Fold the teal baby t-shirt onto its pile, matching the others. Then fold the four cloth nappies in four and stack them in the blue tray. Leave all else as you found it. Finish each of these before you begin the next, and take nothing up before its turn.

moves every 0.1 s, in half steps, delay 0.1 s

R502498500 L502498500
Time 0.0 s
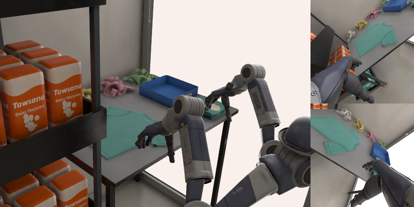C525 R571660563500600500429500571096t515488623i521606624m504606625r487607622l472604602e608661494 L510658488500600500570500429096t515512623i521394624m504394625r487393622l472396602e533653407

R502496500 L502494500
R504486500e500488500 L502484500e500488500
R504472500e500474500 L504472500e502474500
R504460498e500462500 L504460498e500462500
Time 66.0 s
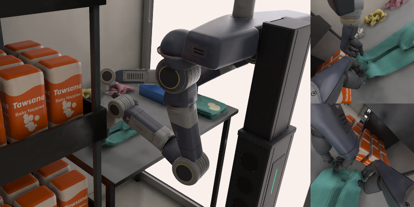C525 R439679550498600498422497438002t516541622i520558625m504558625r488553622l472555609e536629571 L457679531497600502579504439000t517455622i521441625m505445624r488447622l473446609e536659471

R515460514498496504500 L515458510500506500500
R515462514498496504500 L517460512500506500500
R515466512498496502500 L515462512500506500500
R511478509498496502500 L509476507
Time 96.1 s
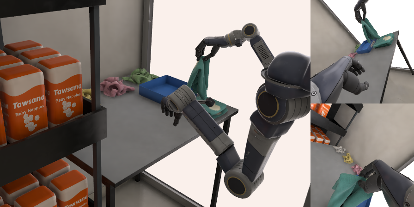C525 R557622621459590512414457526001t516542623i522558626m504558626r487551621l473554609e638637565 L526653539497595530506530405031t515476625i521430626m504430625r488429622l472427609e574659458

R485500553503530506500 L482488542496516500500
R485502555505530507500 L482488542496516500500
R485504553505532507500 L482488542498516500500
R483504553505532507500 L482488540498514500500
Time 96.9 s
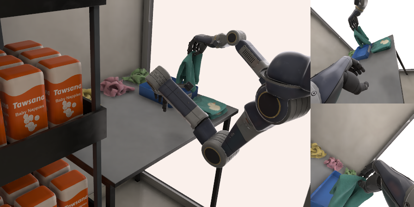C525 R549624645461585535437448558001t515542623i522558626m504558626r487551621l473554609e631635564 L518649558505597525484526405031t515476625i521430626m504430625r488429622l472427609e558647478

R500496496
hold
hold
hold
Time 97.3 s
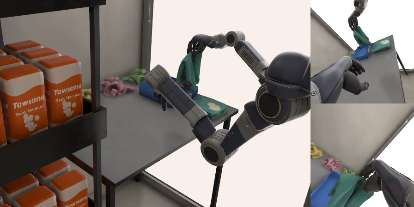C525 R549624646461585536438447558001t515542623i522558626m504558626r487551621l473554609e630635564 L518649558505597525484525405031t515476625i521430626m504430625r488429622l472427609e558646479

hold
hold
hold
hold
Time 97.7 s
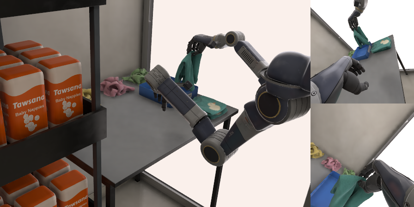C525 R549624646461585536438447558001t515542623i522558626m504558626r487551621l473554609e630635564 L517649558505597525484525405031t515476625i521430626m504430625r488429622l472427609e558646479

hold
hold
hold
hold
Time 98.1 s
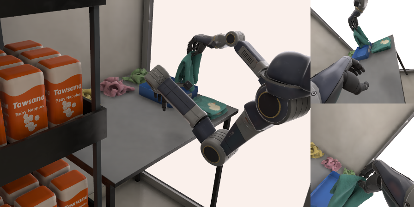C525 R549624646461585536438447558001t515542623i522558626m504558626r487551621l473554609e630635564 L517649558505597525484526405031t515476625i521430626m504430625r488429622l472427609e558646478

hold
hold
hold
hold
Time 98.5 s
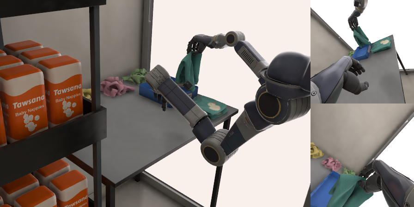C525 R549624646461585536438447558001t515542623i522558626m504558626r487551621l473554609e630635564 L517649558505597525484526405031t515476625i521430626m504430625r488429622l472427609e558646478

hold
hold
hold
hold
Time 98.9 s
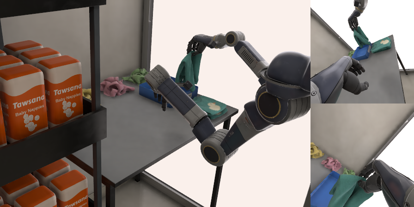C525 R549624646461585536438447558001t515542623i522558626m504558626r487551621l473554609e630635564 L517649558505597525484526405031t515476625i521430626m504430625r488429622l472427609e558646478

hold
hold
hold
hold
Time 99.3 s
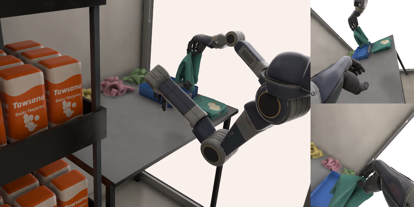C525 R549624646461585536438447558001t515542623i522558626m504558626r487551621l473554609e630635564 L517649558505597525484526405031t515476625i521430626m504430625r488429622l472427609e558646478

hold
hold
hold
hold
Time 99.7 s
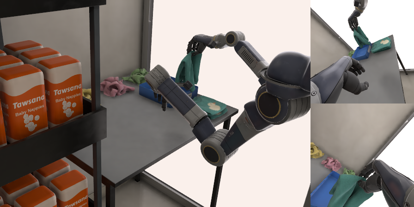C525 R549624646461585536438447558001t515542623i522558626m504558626r487551621l473554609e630635564 L517649558505597525484526405031t515476625i521430626m504430625r488429622l472427609e558646478

hold
hold
hold
hold
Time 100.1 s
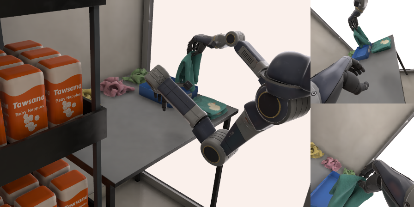C525 R549624646461585536438447558001t515542623i522558626m504558626r487551621l473554609e630635564 L517649558505597525484526405031t515476625i521430626m504430625r488429622l472427609e558646478

hold
R486500517
R470502535
R466506539500502500500
R471510533
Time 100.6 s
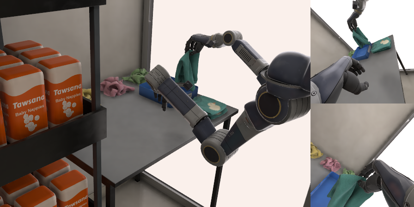C525 R546625650461585536438447558001t515542623i522558626m504558626r487551621l473554609e628632566 L518649558505597525484526405031t515476625i521430626m504430625r488429622l472427609e558646478

R475512526
R480514520
R484522515
R489532511
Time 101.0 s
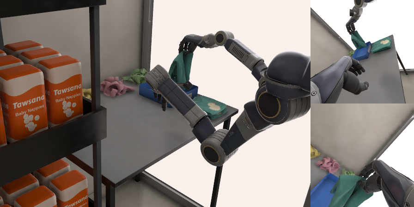C525 R540628656462585536438447558001t515542623i522558626m504558626r487551621l473554609e624626569 L517649558505597525484526405031t515476625i521430626m504430625r488429622l472427609e558646478

R491538507
R496540504
R503530494
R512518485502500502500
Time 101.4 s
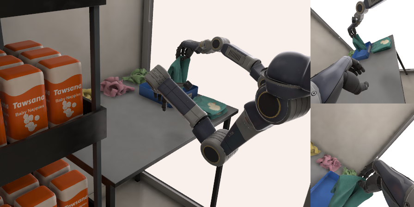C525 R537636659462585536438447558001t515542623i522558626m504558626r487551621l473554609e624625569 L517649558505597525484525405031t515476625i521430626m504430625r488429622l472427609e558646478

R522512476
R531510467502500502500
R536508463504500502500
R536508461504500504500
